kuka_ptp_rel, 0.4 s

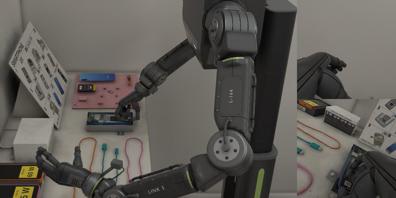R joints -35 38 -19 117 -2 -33 59, 289 -204 36, 5 30 -95, 99 -11 1, 15, tips 15 19 90, 15 56 92, 6 37 58, -8 35 51, -18 34 46. L joints 6 48 -31 78 19 47 114, 510 270 249, 30 -94 17, -91 -34 -23, 81, tips 13 10 103, 18 -89 104, 3 -89 105, -11 -90 102, -24 -88 86. Torso joints 879. Base. Camera 450 1328 971, -13 -87 -48, -99 14 3

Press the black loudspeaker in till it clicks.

R: PTP_REL {A1 -0.16, A2 -1.03, A3 -0.07, A4 3.62, A5 -3.51, A6 -7.94, A7 -1.68}
R: GRIP(12.1)
R: SET_thumb({thumb_x 0.2, thumb_y 3.5, thumb_z -0.2})
R: SET_index({index_x -1.0, index_y 1.7, index_z -1.1})
R: SET_middle({middle_x 0.0, middle_y -0.1, middle_z 3.7})
R: SET_ring({ring_x 0.1, ring_y -0.1, ring_z 1.7})
